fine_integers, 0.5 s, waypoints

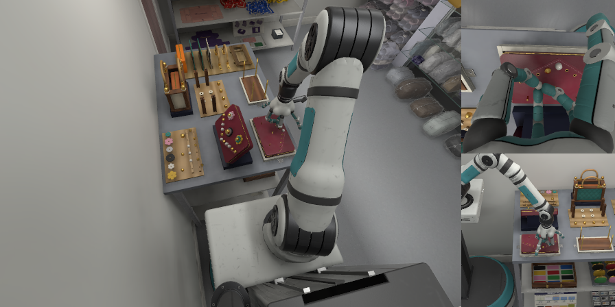R 556 -168 71, 0 0 -100, -63 78 0, 9, tips 0 -12 132, 101 -33 138, 8 11 132, -7 11 132, -102 -33 138. Base. Head -12 60. Camera 8 172 825, 49 -10 -87, -21 -98 0
55645,-16768,7110,10437,-29608,30,949,0,-1184,13204,10138,-3303,13790,800,1076,13237,-750,1060,13223,-10160,-3308,13776,0,0,0,-2066,10477

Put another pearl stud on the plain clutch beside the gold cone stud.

55646,-16725,6029,10438,-29606,25,665,0,-1059,13142,10198,-3315,13811,730,990,13125,-678,944,13166,-10135,-3302,13791,21,-12,-4,-2066,10477
